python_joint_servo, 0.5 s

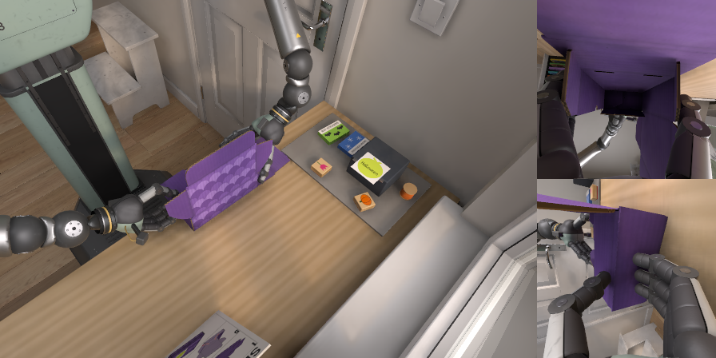R joints 61 42 -111 103 1 9 -142, 439 44 833, 11 89 -43, 18 -45 -88, 29, tips 0 -29 144, 23 17 145, 0 18 146, -23 18 146. L joints 72 66 -112 87 -29 44 -63, 455 276 821, -2 -80 -60, 100 -2 0, 126, tips 0 76 145, 23 -74 146, 0 -74 146, -23 -73 147. Torso joints 765. Base. Camera 904 -109 1608, -38 41 -83, 69 72 5
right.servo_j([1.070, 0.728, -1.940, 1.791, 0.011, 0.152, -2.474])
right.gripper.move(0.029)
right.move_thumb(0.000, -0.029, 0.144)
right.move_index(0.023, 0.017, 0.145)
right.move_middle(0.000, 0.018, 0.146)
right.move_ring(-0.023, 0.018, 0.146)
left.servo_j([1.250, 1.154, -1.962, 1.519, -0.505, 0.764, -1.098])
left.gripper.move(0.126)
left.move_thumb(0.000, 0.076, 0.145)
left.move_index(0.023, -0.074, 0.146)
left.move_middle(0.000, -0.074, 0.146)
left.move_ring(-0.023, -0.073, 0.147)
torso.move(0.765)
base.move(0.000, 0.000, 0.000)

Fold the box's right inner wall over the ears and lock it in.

right.servo_j([1.254, 0.608, -1.930, 1.946, -0.363, -0.290, -2.203])
right.gripper.move(0.011)
right.move_thumb(0.000, -0.021, 0.143)
right.move_index(0.023, 0.016, 0.145)
right.move_middle(0.000, 0.018, 0.145)
right.move_ring(-0.023, 0.017, 0.145)
left.servo_j([1.252, 1.153, -1.963, 1.520, -0.507, 0.766, -1.102])
left.move_thumb(0.000, 0.072, 0.146)
left.move_index(0.023, -0.074, 0.147)
left.move_ring(-0.023, -0.074, 0.147)
